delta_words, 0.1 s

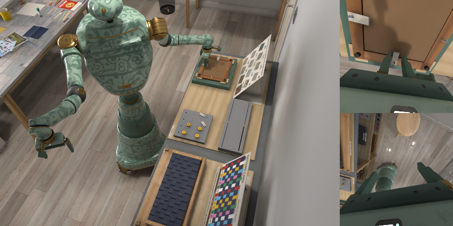R -576 1108 660, 1 100 1, -97 1 -24, 110. L 184 1422 1564, 1 100 0, -33 0 -94, 29. Base. Camera 1510, -5 79 62, 100 6 0

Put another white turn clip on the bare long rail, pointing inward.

R right 0 L left 4 up 25 near 31 cw 1 B500500500
